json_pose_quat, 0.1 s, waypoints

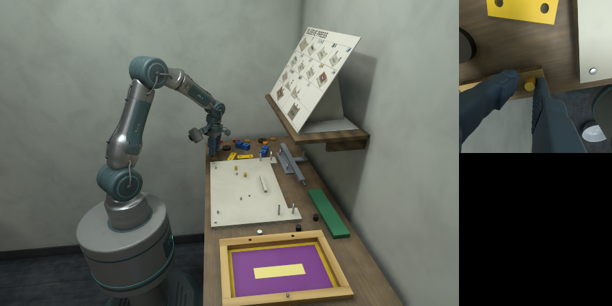R 370 371 833, -13 7 -99, -51 -86 0, 26. Base. Camera 404 -855 1491, 4 88 -48, 100 -7 -6
{"arm": {"position": [0.370, 0.371, 0.833], "rotation": [0.019, -0.962, 0.262, 0.071], "gripper": 0.026}, "base": [0.000, 0.000, 0.000]}

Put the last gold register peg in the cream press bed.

{"arm": {"position": [0.371, 0.373, 0.831], "rotation": [0.017, -0.962, 0.266, 0.066]}}
